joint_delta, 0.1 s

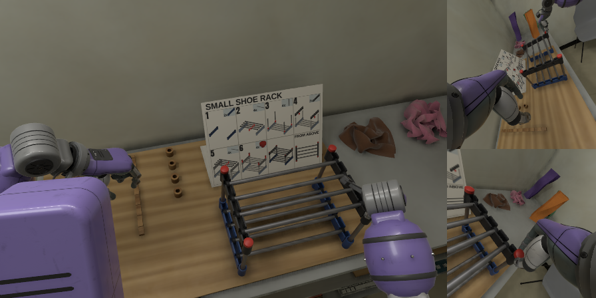R joints 138 111 -88 103 56 -89 53, 312 -656 230, 0 -2 -100, 39 -92 2, 9, tips 15 30 124, 15 62 126, 7 45 63, -10 43 56. L joints 126 23 -61 100 96 -84 11, 448 -53 354, 0 0 -100, -35 94 0, 22, tips 15 -21 124, 15 -73 126, 6 -43 74, -10 -41 66. Torso joints 389. Base. Camera 18 -150 982, 60 -19 -77, -26 -97 3

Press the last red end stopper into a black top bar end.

R498499501499502497499491t501500500i500499500m500500500r500500500 L501499500499500500500500t500500500i500500500m500500500r500500500 B500500500
